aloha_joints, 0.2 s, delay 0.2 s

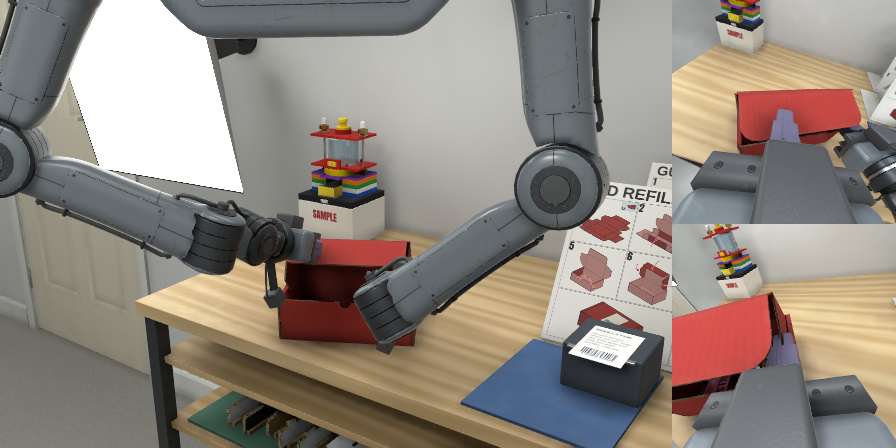R joints -12 12 -68 71 72 2 35, 318 -111 114, 97 -9 -24, -10 -99 -4, 2. L joints -9 33 -78 104 54 -10 15, 283 47 184, 85 -34 -39, -37 -93 0, 0. Torso joints 685. Base. Camera -851 -106 588, 95 10 -30, 9 -100 -2
[-0.163, 0.569, -1.363, 1.815, 0.946, -0.167, 0.270, 0.00, -0.202, 0.218, -1.192, 1.231, 1.262, 0.041, 0.605, 0.02, 0.685, 0.000, 0.000, 0.000]

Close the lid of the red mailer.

[-0.108, 0.396, -1.227, 2.064, 1.071, -0.889, -0.072, 0.01, -0.204, 0.224, -1.194, 1.238, 1.262, 0.044, 0.609, 0.02, 0.684, 0.000, 0.000, 0.000]
